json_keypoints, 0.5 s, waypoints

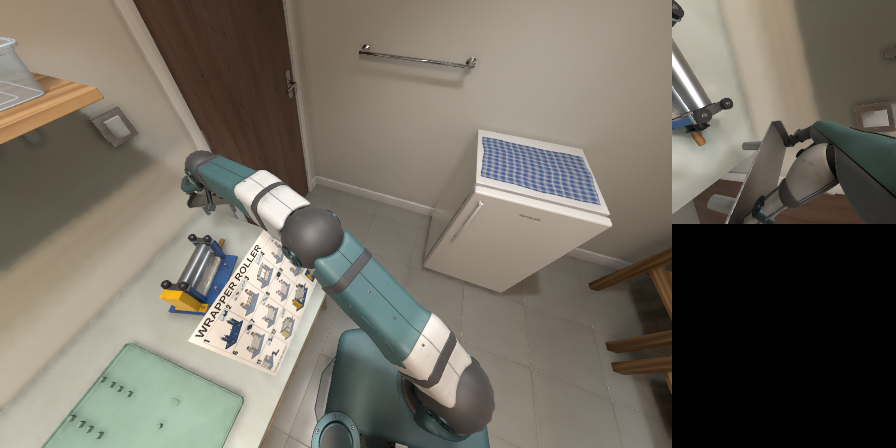R 436 704 273, 48 4 -87, -10 100 0, 67, tips 23 -11 123, 23 106 124, 6 35 76. Base. Camera 13 189 803, 59 13 -80, 21 -98 0
{"arm": {"points": [378.1, 698.2, 378.0, 440.5, 660.4, 273.3, 431.9, 746.7, 273.0], "thumb": [23.1, -11.3, 123.4], "index": [22.9, 106.4, 123.7], "middle": [6.1, 34.5, 76.3]}, "base": [0.0, 0.0, 0.000]}

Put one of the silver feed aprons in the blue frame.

{"arm": {"points": [376.2, 698.5, 377.9, 440.1, 646.1, 273.4, 428.7, 761.6, 272.9], "thumb": [20.8, -36.2, 109.8], "index": [23.9, 128.3, 112.1], "middle": [6.1, 34.5, 76.2]}, "base": [0.1, 0.0, -0.131]}
